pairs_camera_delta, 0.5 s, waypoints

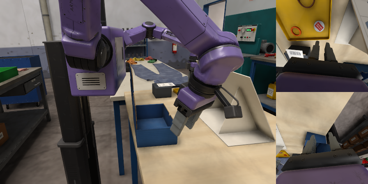R 120 92 474, -20 80 57, -78 22 -58, 44. L 331 -66 1098, -7 95 30, 6 30 -95, 21. Base. Camera 413, -4 -95 -31

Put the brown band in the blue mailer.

R: position x=-1 y=+0 z=+0 | L: position x=+109 y=+16 z=+95 rotation rx=+0.7 ry=+1.2 rz=-2.8 | base forward=+0 left=+0 turn_left=+0.0
